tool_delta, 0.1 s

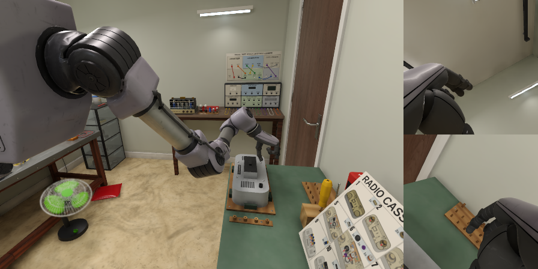R 276 418 790, 8 100 -5, 100 -8 -1, 35, tips 15 15 124, 24 86 126, 5 43 74, -11 40 66, -27 38 59. L -608 209 745, 31 16 93, 1 98 -18, 96, tips 15 12 123, 26 -105 124, 5 -106 125, -16 -106 122, -40 -102 103. Base. Camera 590, -1 35 94, 100 4 0

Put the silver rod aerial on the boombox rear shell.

R472539503495496488488t500508500i499489500m500500500r500500500l500501499 L500500500500500500500i500500500m500500500 B500500500
